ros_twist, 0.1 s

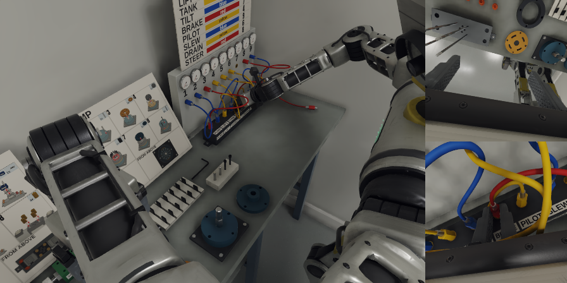R 606 -346 74, 75 -23 -62, -30 -95 -1, 13. L 384 407 318, 0 0 -100, 0 -100 0, 110. Base. Camera 117 502 735, 44 -60 -67, -82 -57 -4

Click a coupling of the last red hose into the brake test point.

right_twist: {linear: {x: -0.005, y: -0.004, z: -0.027}, angular: {x: 0.00, y: 0.00, z: 0.00}}
right_gripper: {position: 0.000}
left_twist: {linear: {x: 0.000, y: 0.000, z: 0.000}, angular: {x: 0.00, y: 0.00, z: 0.00}}
left_gripper: {position: 0.110}
cmd_vel: {linear: {x: 0.000, y: 0.000}, angular: {z: 0.00}}
